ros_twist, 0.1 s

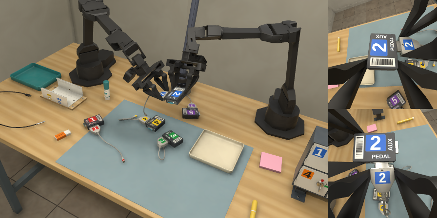R 337 26 202, 3 64 -76, 98 -18 -12, 39. L 307 79 221, 58 5 -82, -28 -93 -25, 49. Camera 1156 304 828, -74 -25 -62, -35 94 4

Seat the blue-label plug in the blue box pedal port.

right_twist: {linear: {x: 0.000, y: 0.008, z: 0.005}, angular: {x: 0.04, y: 0.08, z: -0.13}}
right_gripper: {position: 0.029}
left_twist: {linear: {x: 0.000, y: 0.000, z: 0.003}, angular: {x: -0.02, y: 0.00, z: 0.03}}
left_gripper: {position: 0.039}
